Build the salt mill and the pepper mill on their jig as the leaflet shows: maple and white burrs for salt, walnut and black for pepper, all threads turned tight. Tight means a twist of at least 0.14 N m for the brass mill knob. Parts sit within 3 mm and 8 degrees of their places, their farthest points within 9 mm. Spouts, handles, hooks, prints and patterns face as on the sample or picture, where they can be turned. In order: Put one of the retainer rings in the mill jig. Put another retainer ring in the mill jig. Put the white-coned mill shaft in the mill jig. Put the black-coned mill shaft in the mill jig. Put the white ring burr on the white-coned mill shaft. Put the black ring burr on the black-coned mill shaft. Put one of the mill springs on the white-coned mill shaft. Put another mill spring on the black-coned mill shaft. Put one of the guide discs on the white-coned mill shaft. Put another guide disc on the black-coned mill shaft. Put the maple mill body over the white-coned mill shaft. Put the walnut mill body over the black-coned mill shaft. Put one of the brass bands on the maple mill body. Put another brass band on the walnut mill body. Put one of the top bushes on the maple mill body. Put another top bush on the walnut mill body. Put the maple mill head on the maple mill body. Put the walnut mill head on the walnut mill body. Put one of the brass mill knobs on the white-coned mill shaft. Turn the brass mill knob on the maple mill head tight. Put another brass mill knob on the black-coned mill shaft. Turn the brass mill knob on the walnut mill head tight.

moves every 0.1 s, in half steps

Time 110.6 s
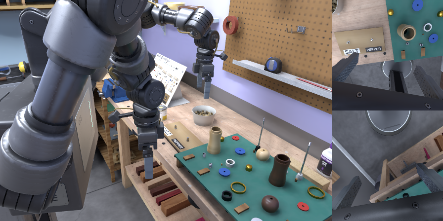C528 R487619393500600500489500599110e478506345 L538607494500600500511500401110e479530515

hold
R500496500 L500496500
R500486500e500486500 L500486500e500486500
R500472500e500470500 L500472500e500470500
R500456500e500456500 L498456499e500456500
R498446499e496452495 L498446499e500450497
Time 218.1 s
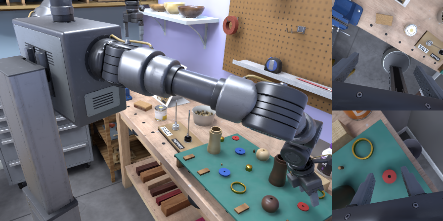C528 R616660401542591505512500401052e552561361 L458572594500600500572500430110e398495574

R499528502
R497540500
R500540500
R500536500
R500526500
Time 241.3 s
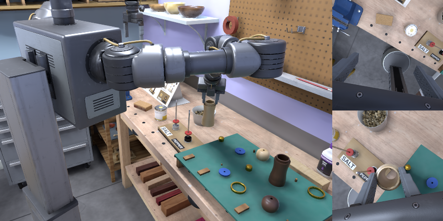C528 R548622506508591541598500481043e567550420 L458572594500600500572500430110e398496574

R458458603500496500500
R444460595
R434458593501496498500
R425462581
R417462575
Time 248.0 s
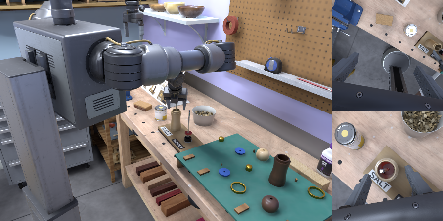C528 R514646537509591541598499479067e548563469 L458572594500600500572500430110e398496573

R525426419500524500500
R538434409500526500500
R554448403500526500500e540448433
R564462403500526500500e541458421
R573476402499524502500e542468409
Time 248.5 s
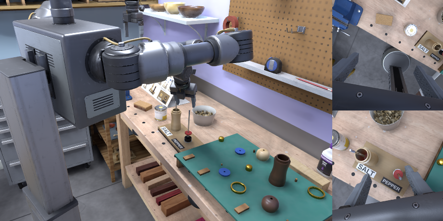C528 R525633516518590539591500459067e557551455 L458572594500600500572500430110e398495574

R579488404499522502500
R584496408499520502500
R584500410498520499500
R584506410498520499500
R583506412500522500500
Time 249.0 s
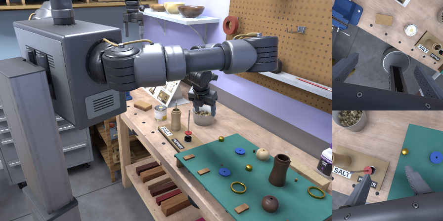C528 R546632494524591535583500444067e565550428 L458572594500600500572500430110e398496573

R584506410500522500500
R586504412500522500500e506506385
R586506412500520500500e499502387
R586506412500520500500
R583506412500520500500
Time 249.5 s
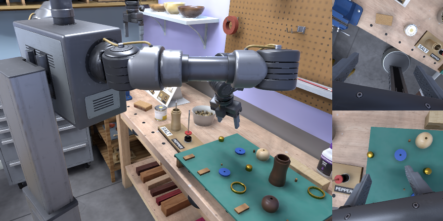C528 R566634472529591530572500431067e566552399 L458572594500600500572500430110e398496574

R583504412500522500500
R584504413500522500500
R586504412500522500500
R584506410498520499500
R584506410498520499500
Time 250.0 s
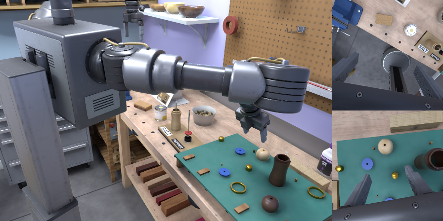C528 R587635451534591524559500419067e560554377 L458572594500600500572500430110e398496574

R580506415500520500500
R578504418501520498500
R566502432501516498500
R555502443500514500500
R536502462500510500500
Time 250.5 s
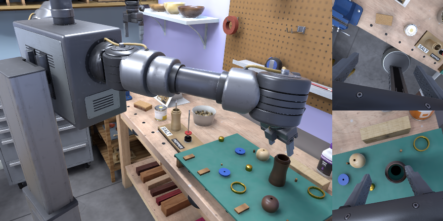C528 R603636434537591520547500412067e555556366 L458572594500600500572500430110e398496574

R522502477
R510500490
R504498495498502499500
hold
hold
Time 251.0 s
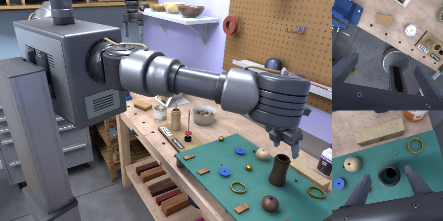C528 R605636431538591518545500411067e555556365 L458572594500600500572500430110e398496574

R499500502
R499506502
R499516502e500496503 Le500500500
R500526500
R500532500
R500530500
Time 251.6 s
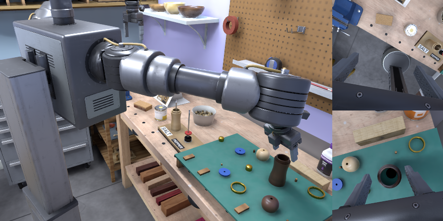C528 R605641432538591518545500411067e555556366 L458572594500600500572500430110e398496574

R500524500
R500514500
hold
hold
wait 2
R500500500502500501460
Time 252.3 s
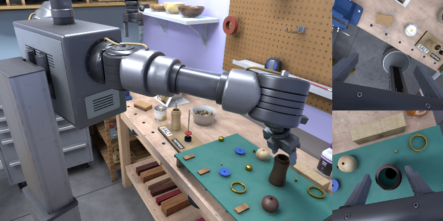C528 R605644431538591518545499411067e556557366 L458572594500600500572500430110e398496574

R500500500502500501460
R500500500500500500460
R500498500500500500460
R499498502500500500460
R500498500500500500490
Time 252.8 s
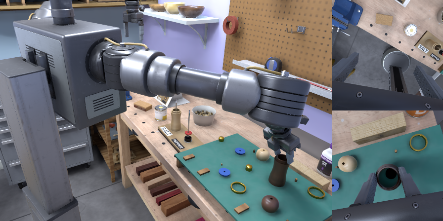C528 R605644431537591519545500411044e555557366 L458572594500600500572500430110e398496574

R500500500500500500490
R500500500500500500490
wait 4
R495486504500492500500
R488472513500482500500
R468456536501474498500
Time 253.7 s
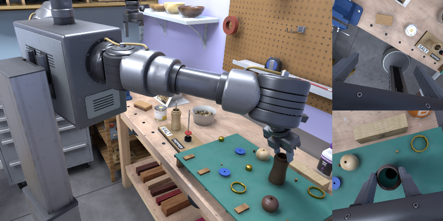C528 R604642432537591521549500413044e555557366 L458572594500600500572500430110e398496574

R444452558500468500500
R427450578500468500500
R420452588500472500500
R418458591500476500500e525480551
R418460591500478500500e526476559
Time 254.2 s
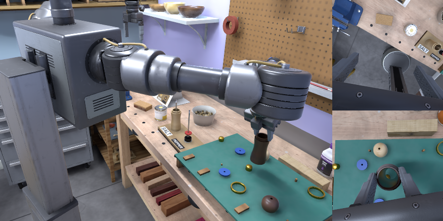C528 R588631450531590529568500427044e558554371 L458572594500600500572500430110e398496574

R417462588499476502500e527474567
R417464588500474500500e525474571
R416464590500472500500
R414464588500470500500
R414462588500468503500
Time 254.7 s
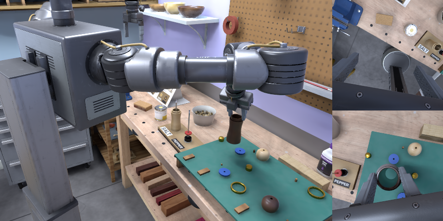C528 R568622471524591535583499444044e564547389 L458572594500600500572500430110e398496573

R414462588500468503500
R416464590500472500500
R416462590500474500500
R417464588500476500500e496460609
R417464588500478500500e491458606
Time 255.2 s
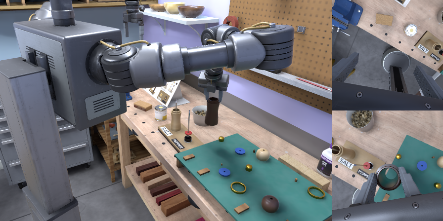C528 R548613493515591539593500464044e566540413 L458572594500600500572500430110e398496573

R416468587500476500500e485462604
R419472582502476501500
R429480572502472501500
R443488557500472500500
R464500535500474500500
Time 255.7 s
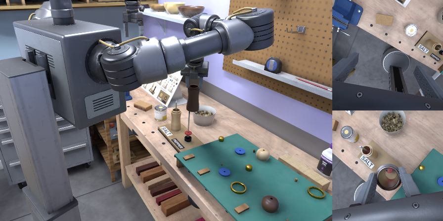C528 R530607511506591541599500485044e562534435 L457572594500600500572500430110e398496573

R481504518502480501500
hold
hold
hold
hold
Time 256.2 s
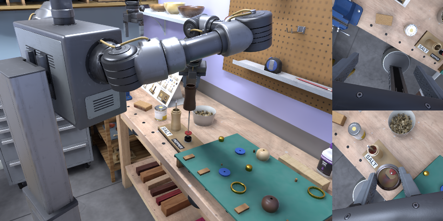C528 R528608514502591542600501494044e562535436 L458572594500600500572500430110e398496573

hold
R500516500
R500536500498500499500
R501566498
R500586500
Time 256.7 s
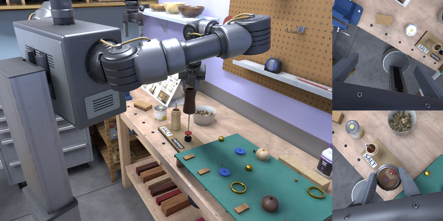C528 R527614514503591542600500494044e562539438 L457572594500600500572500430110e398496573

R501600498e506566509
R500598500
R500586500
R498572499
R500552497
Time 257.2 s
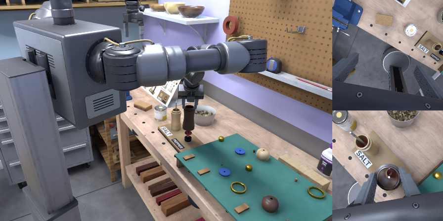C528 R527636514502591541600500494044e563555440 L458572594500600500572500430110e398496574

R500536497
R501530498
R500532500
R500538500
R500540500
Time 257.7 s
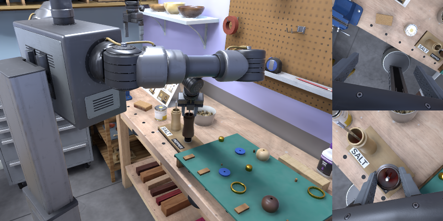C528 R528645514503591542600500494044e563562439 L458572594500600500572500430110e398496574

R498540499
R500536500
R498534499
R500530500
R500528497
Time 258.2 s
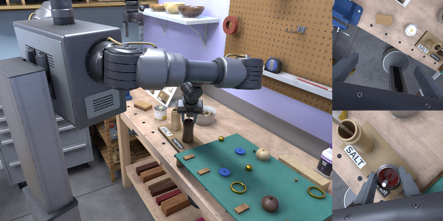C528 R528653514503591542600500494044e562568439 L457572594500600500572500430110e398496574

R500530497
R500532497
R501528498
R501516498
R501502498
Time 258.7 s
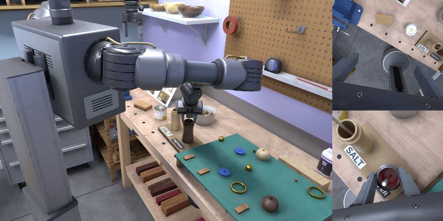C528 R527653514503590543600500494044e562569438 L457572594500600500572500430110e398496574

R500494497
R498490499e501486506
R498488499e502484504
hold
hold
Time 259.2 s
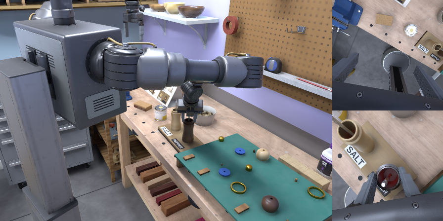C528 R528652514502591542600500494044e562567439 L458572594500600500572500430110e398496573

hold
hold
R500504500
R500506500
R498506499
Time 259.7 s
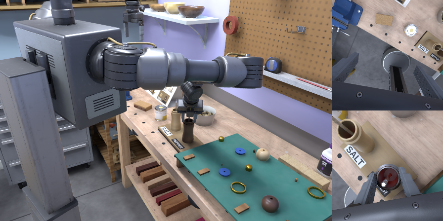C528 R528653514502591542600500494044e562568439 L458572594500600500572500430110e398496573

hold
hold
hold
R500498500500500500523
R500496500
hold
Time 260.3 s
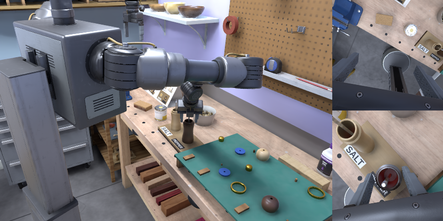C528 R528653514503591542600500494056e562568439 L458572594500600500572500430110e398496573

hold
hold
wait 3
R503494482497508500504
R506488462493518500500
R518486429489528502500
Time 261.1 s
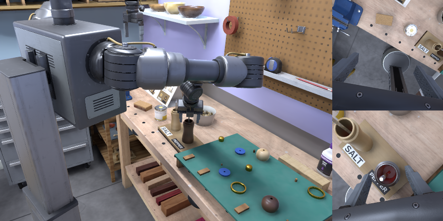C528 R528652511504592540599500489071e562566439 L458572594500600500572500430110e398496574

R530490403485532504500
R541498384485534504500
R547504380485530504500e517482420
R549510380488526503500e516484405
R553512382489524504500e510490393
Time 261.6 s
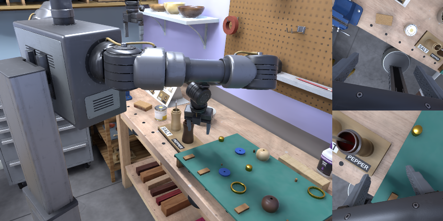C528 R536651488510595528594500466071e566562422 L458572594500600500572500430110e398496574

R553516382489526504500
R553516382488528506500
R551516384487530508500
R551516384487530508500
R553518382487532508500
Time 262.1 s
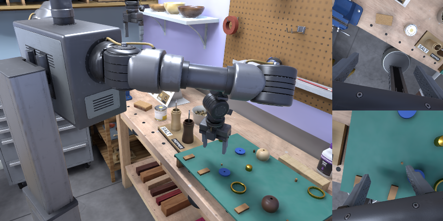C528 R550655456510598515582500443071e565562395 L458572594500600500572500430110e398496574

R551516384488532509500
R550516385488530509500
R548514391490528510500
R540514405491526508500
R534510423492522507500
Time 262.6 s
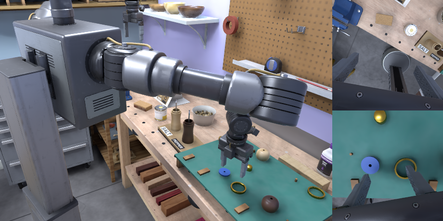C528 R562659430505600505566501425071e558561373 L458572594500600500572500430110e398496574

R523508449495514504500
R514504468496508502500
R506502485499504502500
hold
hold
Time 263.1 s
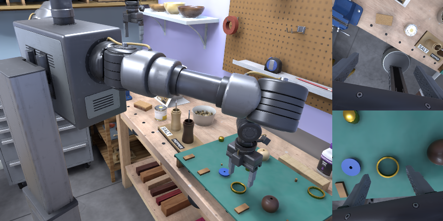C528 R566660422503600502560500420071e556561368 L458572594500600500572500430110e398496574

hold
R500514500e504500508
R500528500e506502512
R500540500
R500540500
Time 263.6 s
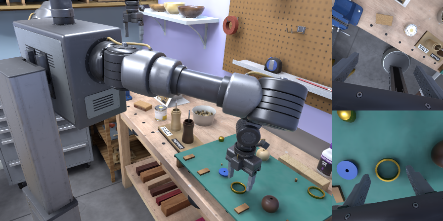C528 R566666422502600502560500420071e557561370 L458572594500600500572500430110e398496574

R500536500
R500526500
hold
hold
hold
hold
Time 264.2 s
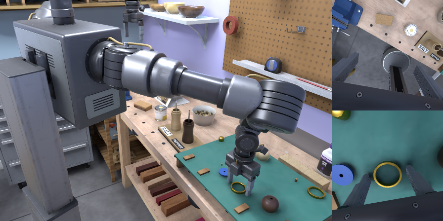C528 R566670422503600502560500420071e558564372 L458572594500600500572500430110e398496574

R500500500
R500500500498500499460
R498500499498500499460
R497500500500500500460
R500500500500500500460
R500500500500500500490
R500500500500500500490
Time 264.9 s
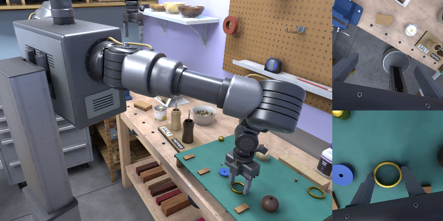C528 R565670422503600502560500420053e558564372 L458572594500600500572500430110e398496574

R500500500500500500490
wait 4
R498486506500496500500
R494472515500492500500
R482456541500486500500
R470448567500482500500
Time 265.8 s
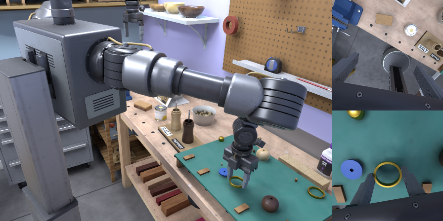C528 R563664426503600502565500424053e558562373 L458572594500600500572500430110e398496574

R460444590500482500500
R456448599500484500500e531484585
R456452602500488500500e530482597
R455454601499488502500e527476607
R455454601499488502500
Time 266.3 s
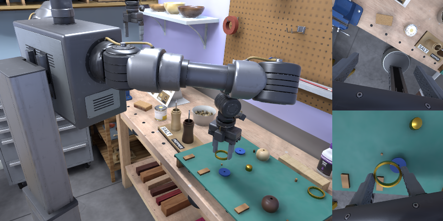C528 R553652450503600502574500433053e565558393 L458572594500600500572500430110e398496574

R455458601500486500500
R454456603500484500500e507468615
R455456604500484500500e499454622
R456456602500484500500e492452618
R454458603500484500500e484460615
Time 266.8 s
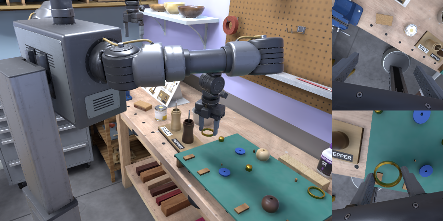C528 R544643473503600502581499442053e566550421 L458572594500600500572500430110e398496574

R454458603502484501500e476452609
R455458601502484501500e468450606
R458454601500484500500e463452600
R455456601500484500500
R455456601500484500500
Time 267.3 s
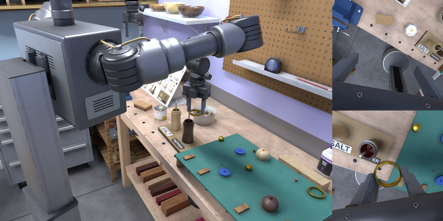C528 R532632500502600503589500454053e559540447 L457572594500600500572500430110e398496573

R454458603502484501500e448460591
R455460601502484501500e439452589
R455460604503484500500e433456587
R454470603501484498500
R454480605500482500500
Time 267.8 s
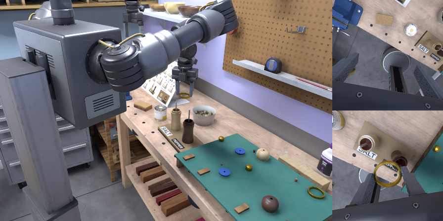C528 R521623525501600503594500467053e544531468 L457572594500600500572500430110e398496574

R456504599500478500500
R462526591500476500500
R472548564501478498500
R485556536503482500500
R495548514503488500500
